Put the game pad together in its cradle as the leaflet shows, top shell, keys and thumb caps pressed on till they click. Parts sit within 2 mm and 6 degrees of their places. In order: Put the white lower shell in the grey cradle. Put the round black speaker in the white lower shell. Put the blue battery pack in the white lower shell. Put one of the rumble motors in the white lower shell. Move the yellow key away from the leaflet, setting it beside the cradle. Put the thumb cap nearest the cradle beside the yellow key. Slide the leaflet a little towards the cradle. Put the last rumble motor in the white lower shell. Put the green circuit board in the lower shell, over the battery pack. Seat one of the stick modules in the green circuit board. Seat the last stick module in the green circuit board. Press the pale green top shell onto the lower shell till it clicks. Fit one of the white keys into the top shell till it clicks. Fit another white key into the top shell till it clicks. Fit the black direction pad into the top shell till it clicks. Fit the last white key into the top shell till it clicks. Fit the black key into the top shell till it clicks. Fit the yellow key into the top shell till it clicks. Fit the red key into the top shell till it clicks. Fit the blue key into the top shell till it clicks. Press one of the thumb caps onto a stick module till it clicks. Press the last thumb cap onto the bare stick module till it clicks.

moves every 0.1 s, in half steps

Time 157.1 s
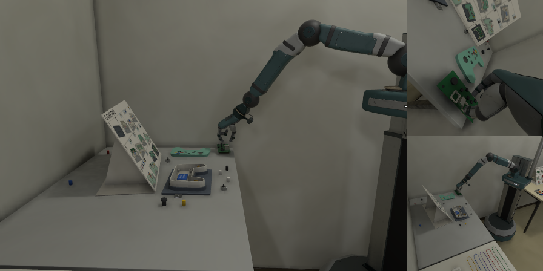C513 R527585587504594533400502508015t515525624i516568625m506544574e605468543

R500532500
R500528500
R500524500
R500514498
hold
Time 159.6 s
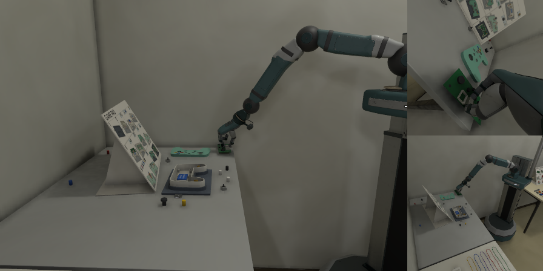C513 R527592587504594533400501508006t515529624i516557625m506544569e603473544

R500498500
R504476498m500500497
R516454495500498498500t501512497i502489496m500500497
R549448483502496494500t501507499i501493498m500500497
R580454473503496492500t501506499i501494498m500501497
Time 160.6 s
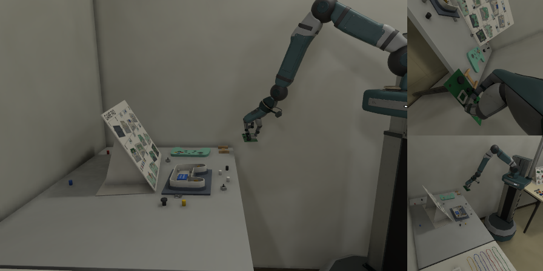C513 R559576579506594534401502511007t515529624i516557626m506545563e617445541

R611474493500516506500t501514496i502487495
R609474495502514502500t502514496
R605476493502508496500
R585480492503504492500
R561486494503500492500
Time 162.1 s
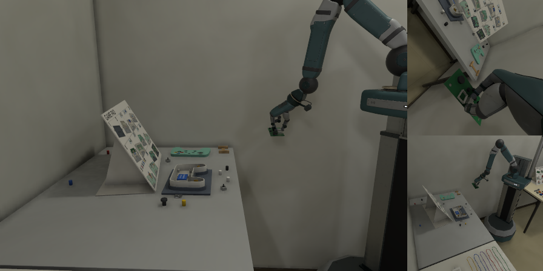C513 R582568568509593536401503515007t515529625i516558626m506545565e624432535

B548501543
R498500498 B556502553
B560503562
B562503564
B562503564
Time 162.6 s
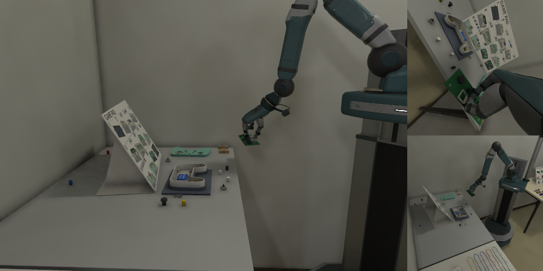C513 R545568531501593537400504494007t515529625i516558626m506545565e593432508

B557503560
B550502553
B541501543
B529501531
B516500519
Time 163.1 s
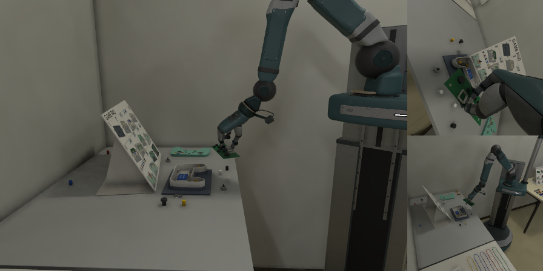C513 R520569494495593537403504476007t515529625i516558626m506545565e572432481

R502498502 B507500506
B510500502
R500500500 B521500502
B534500501
B544500500
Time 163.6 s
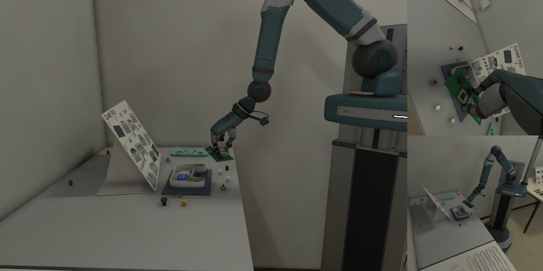C513 R513568486494593537403504475007t515529625i516558626m506545565e565432473

B553500500
B559500500
B564500500
B566500500
B565500500
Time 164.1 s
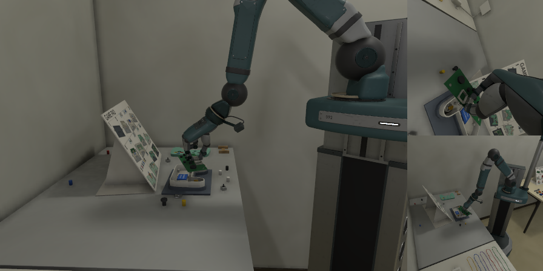C513 R490568463494593537403504475007t515529625i516558626m506545565e542432450

B560500501
B555500501
B548500501
B537500501
B526500500
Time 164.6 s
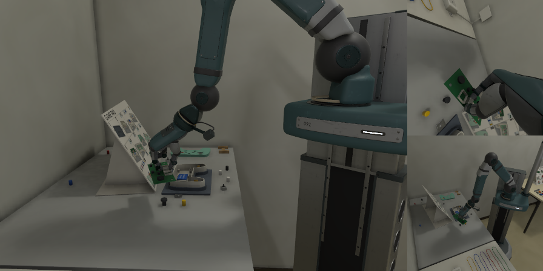C513 R470569443494593537403504474007t515529625i516558626m506545565e522432430

B514500500
hold
hold
hold
Rt500506498
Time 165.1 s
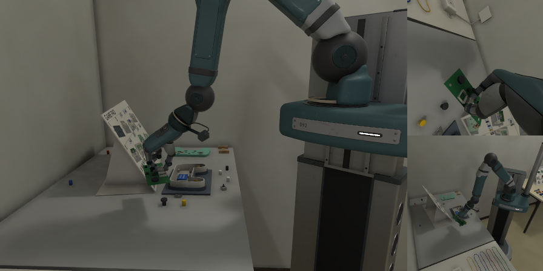C513 R468568441494593537403504475007t515529625i516558626m506545565e520432428

hold
hold
hold
R507504522500506498500
R513508547500512496500
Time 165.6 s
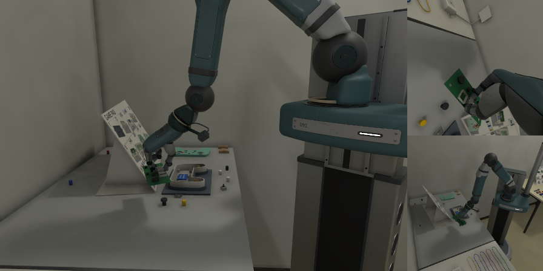C513 R468569443495593537403504476007t515529624i516558626m506545565e520432429

R519512571500516494500
R524514588501520492500
R528516594501522490500i501492498
R530516598499522490500t500508498i501491497m500500499
R528516598499522492500t501509498i502490497
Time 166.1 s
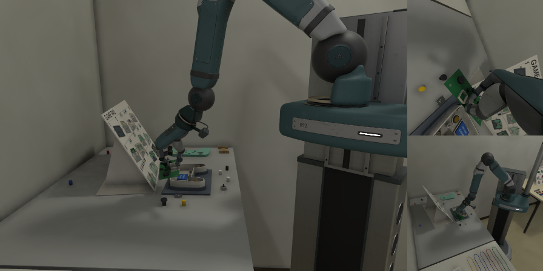C513 R475573464508593536401511494007t515529624i516558626m506545565e521435441

R529520600499520492500t501511497i502489496m500500498
R530524596499520492500t501512497i502488496
R528528590499518492500t501513496i502487495
R520530565500512494500
R513528541500506496500
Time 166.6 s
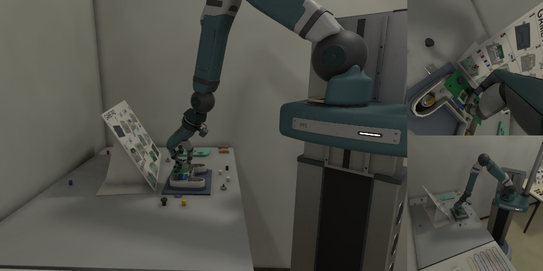C513 R482580487520593531402518510006t515530624i516557625m506545563e522441454

R509518519
R504506506500502500500t501509498i501491497
R502500502t501506499i501494498
Rm500500501
hold
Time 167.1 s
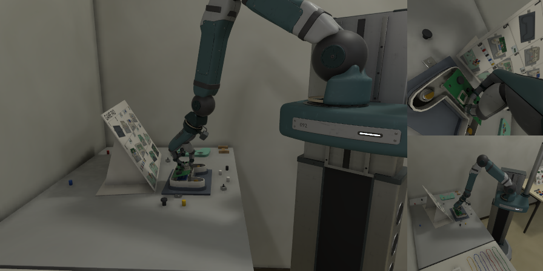C513 R483582489522593531403519512007t515529624i516557626m506545563e522443457

Rm500500502
R498504500502500502500
R496514500506500506500
R496524498506500506500
R498526498
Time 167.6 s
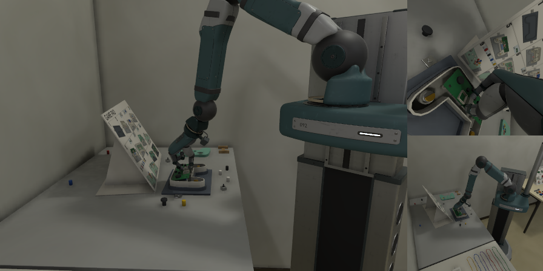C513 R482586489518593533402515512007t515529624i516558626m507545565e520446458

R500518500
R500510500
hold
hold
R500498498
Rt501503499i500497499
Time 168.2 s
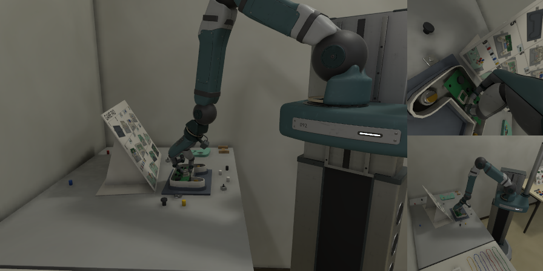C513 R482588489518592533402515512007t515529624i516558626m507545565e519448459

Rt500499500i500499500
R500500500t500498500i500502500
Rt500496500i500504500
Rt500497500
Rt500499500i499505500m500500501
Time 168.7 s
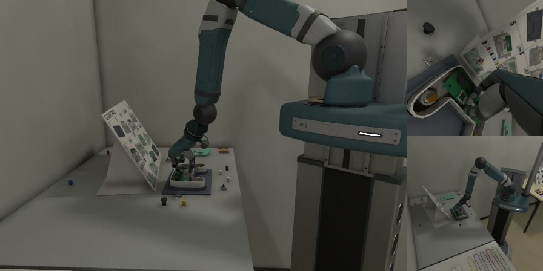C513 R482588489518592533402515512012t515526624i516561626m507545565e519448459

Ri499504500m500500502
Rt500501500
R500498500m500499501
R500496500i500501500m500499501
R502494500t500502500m500499503
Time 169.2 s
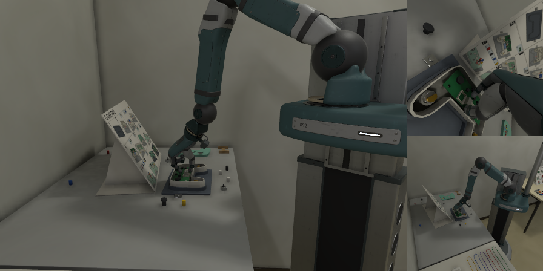C513 R482587489518592533402515512013t515526624i515565626m507544567e519448458

R504496500m500498504
R508498501500502500500m500499504
R508500499m500499503
R508500499
R506500500m500501502
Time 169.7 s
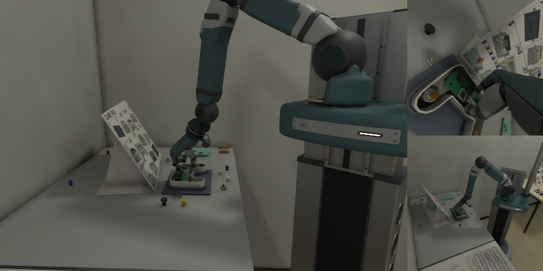C513 R484587489519593533402515513011t515528624i515566626m507542572e520447459

R504500500
hold
hold
hold
hold
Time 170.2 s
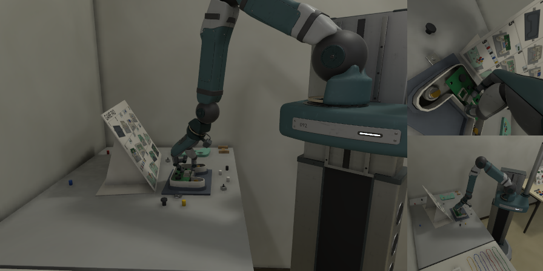C513 R484587489519592533402515513011t515528624i515566626m507543574e520447459

R504502500500502500500
R506504500
hold
hold
hold
R506478496498504500500
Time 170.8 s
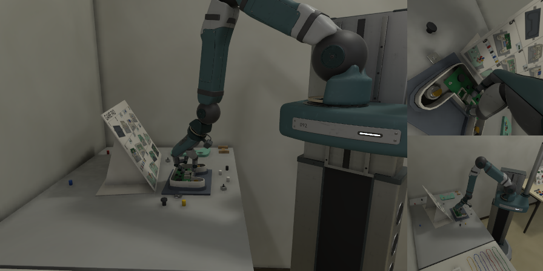C513 R485587489519593533402515513011t515528624i515566626m507543574e520447459

R513458493494510502500
R525460488488518501500
R533474486484526501500
R537486486482530501500
R539492485482532501500
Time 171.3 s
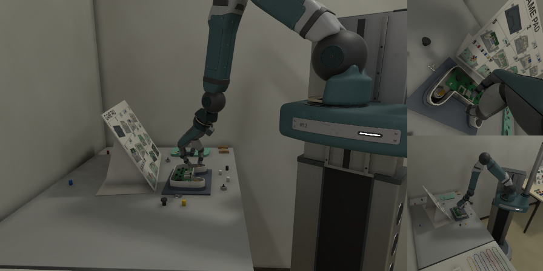C513 R492579486522596518406516529011t515528624i515566626m507543574e527438456

R539494483482532501500
R537496482482532501500
R539498485484532501500
R539500485484532501500
R539502485484532501500
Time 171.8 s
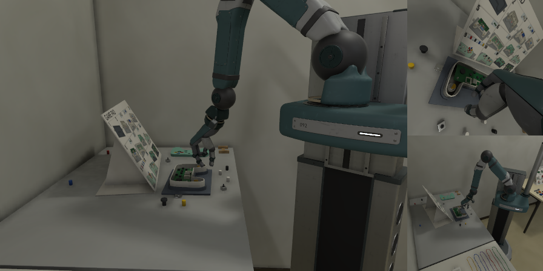C513 R502579480523597496418521553011t515528624i515566626m507543574e531435456

R539504485484532499500
R539506485486532499500
R539506485486532501500
R537510484486532499500
R537514484486532499500
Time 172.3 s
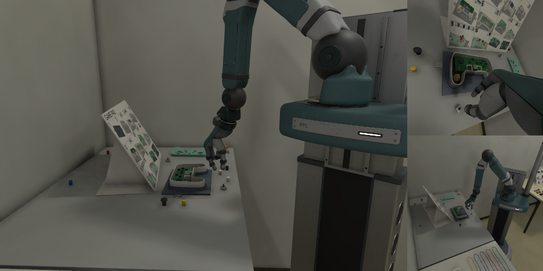C513 R512580474518595476437530572011t515528624i515566626m507543574e534434459

R529520488490526499500
R520522493494516500500
R510514497498508500500
hold
R502500500500500500500
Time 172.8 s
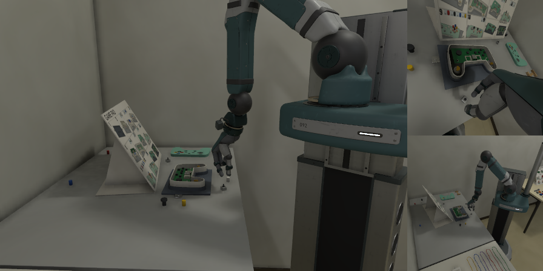C513 R517584472514594469448534578011t515528624i515566626m507543574e533437462

hold
hold
hold
R494518504
R490536505
R492540503
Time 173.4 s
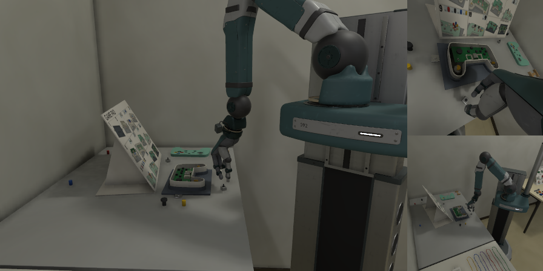C513 R516588473514594468448534578011t515528624i515566626m507543574e531441464

R494534502500498500500
R498530502
R500526500
R500514500500500500500
hold
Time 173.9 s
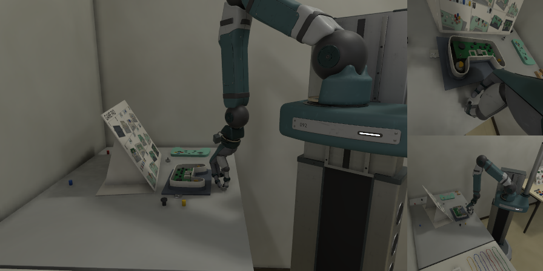C513 R515595473514594469447534578010t515528624i516564625m507543574e528447467

Rt500504500i500497500
hold
Rt500504500i500496500
R500502498t500504500i500497500
Rt500499500i500497500
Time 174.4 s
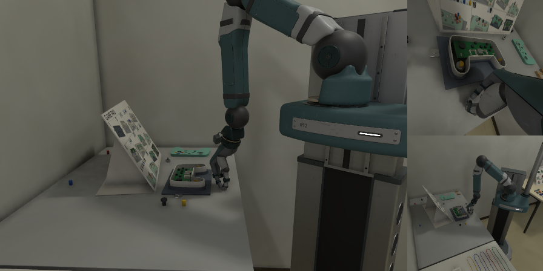C513 R515595473514594468447534578004t515532624i516559625m507543574e527448468

Ri500497500
Rt500503499i500499499
Rt501508498i501496498m500500498
Rm500500497
Rm500500497
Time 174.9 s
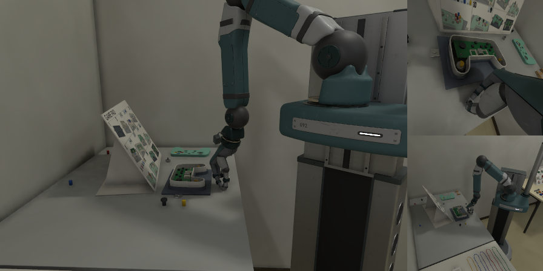C513 R515595473515594468447534578002t515533624i516557624m507544572e527448468

Rm500500497
Rm500500497
Rm500500497
R500488500m500500497
R500464502
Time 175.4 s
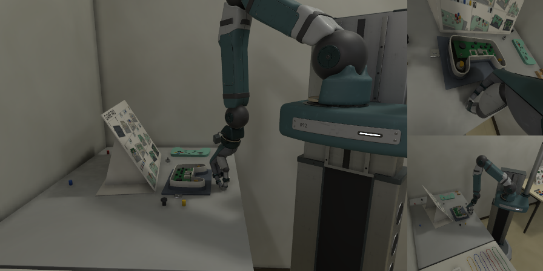C513 R515594473515594468447535578002t515534624i516558624m507544568e528447467

R490448503500492498500
R476450506500478494500t501506498i501494498m500501498
R463462510501470492500t501507498
R457474511501466490500m500501497
R457484511501466490500
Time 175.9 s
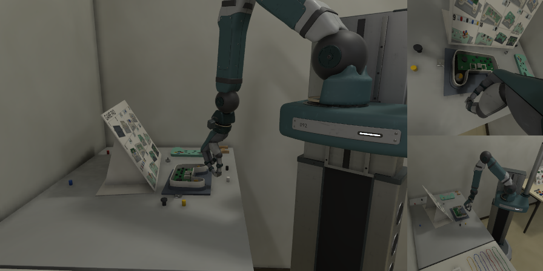C513 R508583475526593473435537566002t515534623i516558624m507545565e531437460

R457488511501466492500
R455490511501466492500
R455492511501464492500
R455494509501464492500
R457496509501466492500
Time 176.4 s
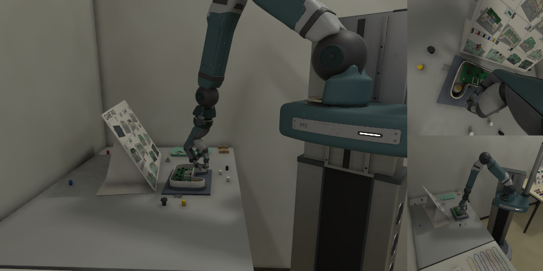C513 R497580479540590485420543542002t515534623i516558624m507545563e527439457

R457498511501466492500
R455498511500466494500
R455502511500466494500
R457506511500466494500
R463512510500470494500
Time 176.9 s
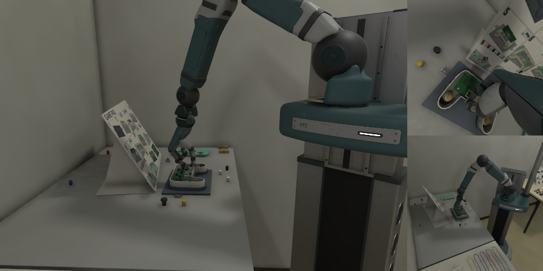C513 R487580483549587499414548518002t515534623i516558624m507545563e521444456

R474518506500478496500
R484518503500486498500
hold
R498502500
hold
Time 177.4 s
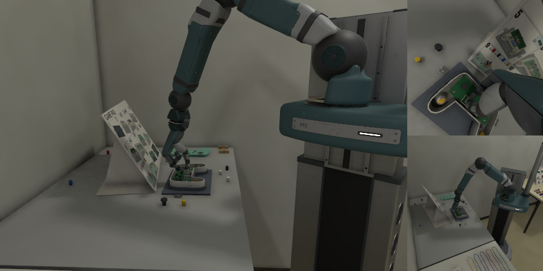C513 R482584484551586506414550505002t515534623i516558624m507545563e518448457

hold
R502506500
R504514500
R504518500
R502516500
R500510500
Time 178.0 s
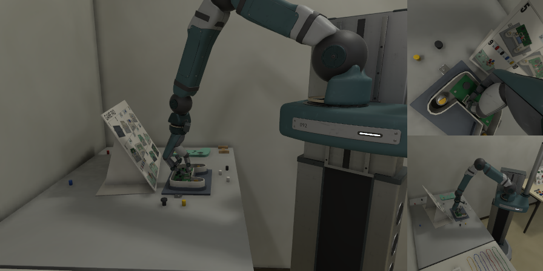C513 R483587484551586506414550505002t515534623i516558624m507545563e517450458

hold
R498502498
R496502496
R498502496506498506500
R504502496511498515500
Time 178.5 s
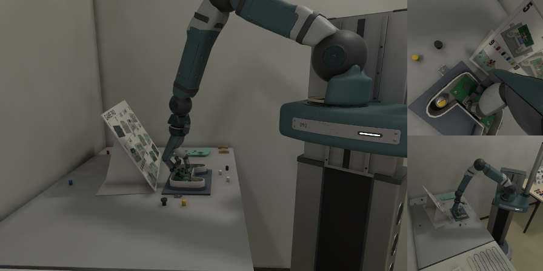C513 R482588484549587508413549506002t515534623i516558624m507545563e516450457

R508500497513496519500
R506502496513496517500
R504502498509498511500
hold
R500500500
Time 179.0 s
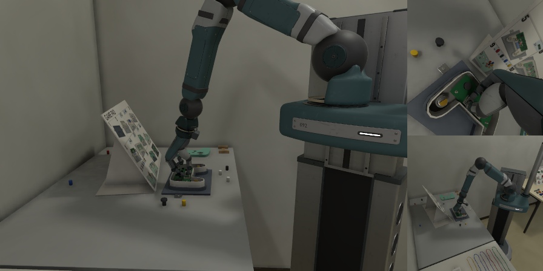C513 R483588483538591516408537508002t515534623i516557624m507545563e518448457

R500500500500500500500
R500500500t501505499i500495499
Rt500502500i500498500
R500498500t500499500i500501500
R500486500
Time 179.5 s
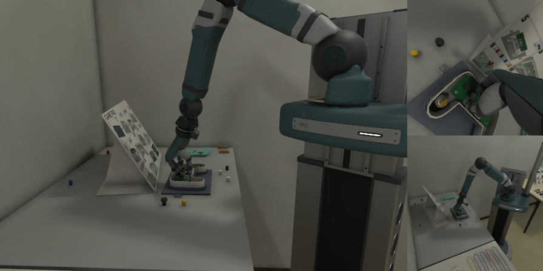C513 R483588483538591516408537508003t515534624i516558625m507545563e518448456

R500474500
R500470500
R500474500
R500486500
hold
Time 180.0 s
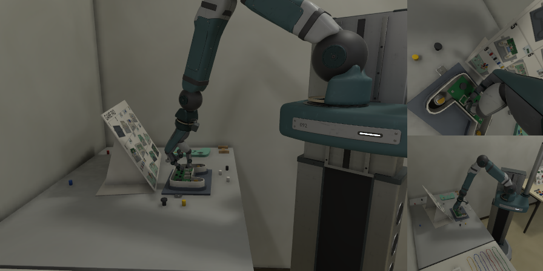C513 R483582483538591517408537508004t515533624i516559625m507545563e521443455

hold
Rt500498501i499498501m499499511
hold
Ri500497501
Ri501494500m500500503
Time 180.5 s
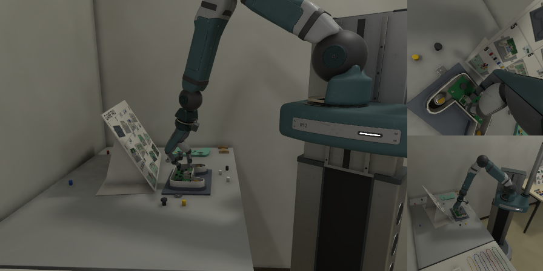C513 R483582483538591516408537508004t515531624i516557626m506544574e521443455

Ri501494500
Rt501504499i501496498
Rt501509498i501493497m500500498
Rt500505500i500499500m500500499
Rt500503501m500500501
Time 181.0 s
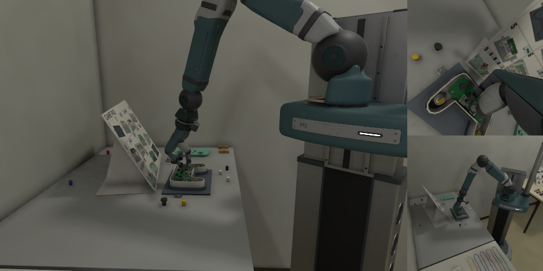C513 R483582483538591516408537508000t515536623i517549624m506544573e521443455

Rt500502501m500500501
Rt500504500
Rt500506500
Rt500503499i500497499
Rt500507498i501492498m500500498
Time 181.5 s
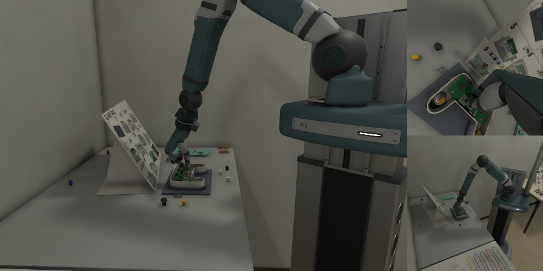C513 R483582483538591516408537508000t515540625i516552626m506544574e521443455

Rt500504498i501494498m500500497
Ri501495499
Rt501501499i500501500
Rt500494500i499510501m500500502
Rt500489500i498515500m500500503
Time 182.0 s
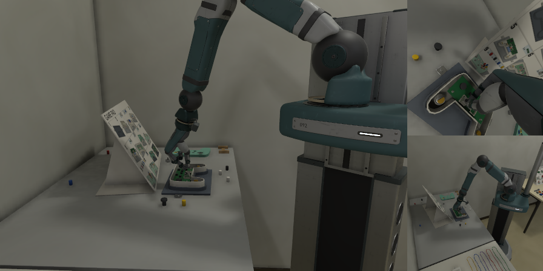C513 R483582483538591516408537508000t515538624i517552626m506544572e521443455

hold
hold
hold
hold
hold
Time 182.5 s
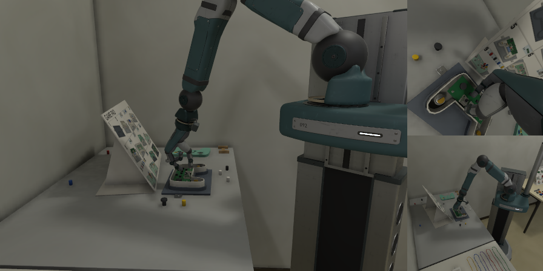C513 R483582483538591516408537508011t515528624i515565625m506544574e521443455

R500500502504504506500
R502502502505510512500
R502504502507514518500
R502506504508518525500
R502506504510518527500
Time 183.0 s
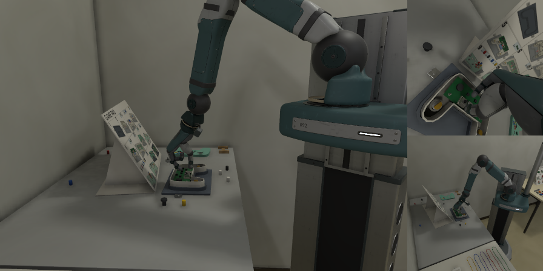C513 R483583484526595518405522521011t515528624i515565625m506544574e521443455

R502506502508518529500
R502506502508518529500
R502506504508516527500
R502506504507512520500
R502506502503508514500
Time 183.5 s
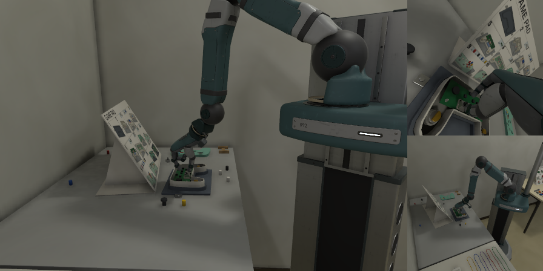C513 R482585485506597522406498535011t515528624i515565625m506544574e520446457

R502502500501504508500
hold
hold
R500500502500500500500
hold
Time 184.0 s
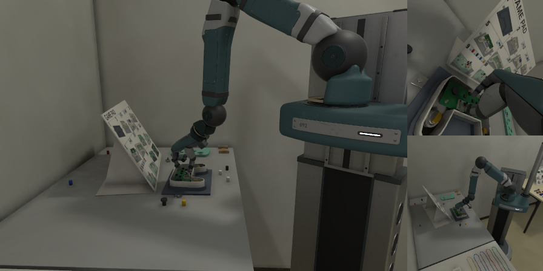C513 R482585486504597523407496536011t515528624i515565625m506544574e520447458

R500500500
R500504500
R500510500
R498510500
R496506500
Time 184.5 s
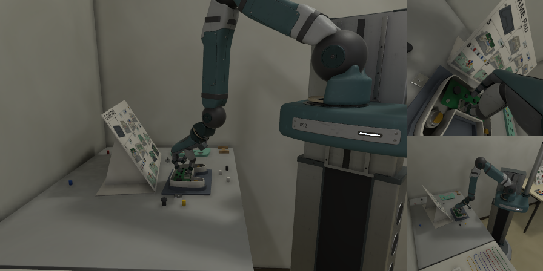C513 R482586486504597523407496536011t515528624i515565625m506544574e519448459

R496504500
R496504500
R496502500
R496502500t502500500
hold
hold
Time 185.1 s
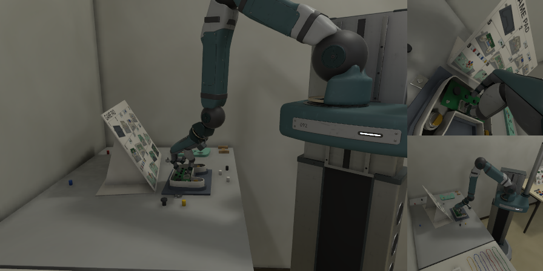C513 R481586486505597522407496536012t514527624i515565625m506544574e519448458

hold
Rt503501500
R496504500
hold
R496502500
Rt501502500
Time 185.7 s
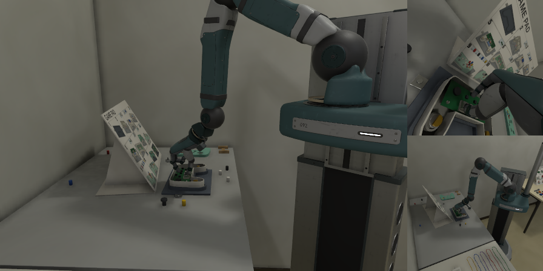C513 R481587486504597522407496536013t515526624i515565625m506544574e518449458

hold
Rt501503500
hold
R498500500
R500496500t501504500
